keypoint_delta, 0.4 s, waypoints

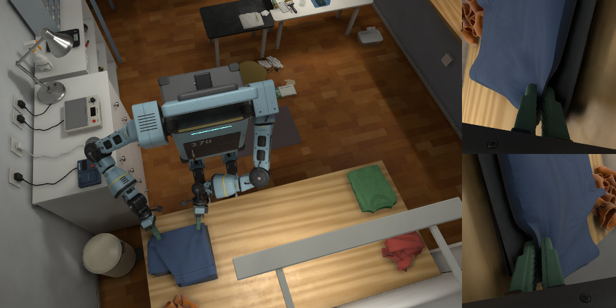R -371 1578 308, 43 61 -66, 15 -77 -62, 8. L -175 1582 358, -7 61 -79, -15 77 61, 8. Base. Camera 2414, 0 90 44, 100 1 0

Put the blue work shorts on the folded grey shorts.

R500501503500496495499503501 L500501502502496497501503503 B500500500
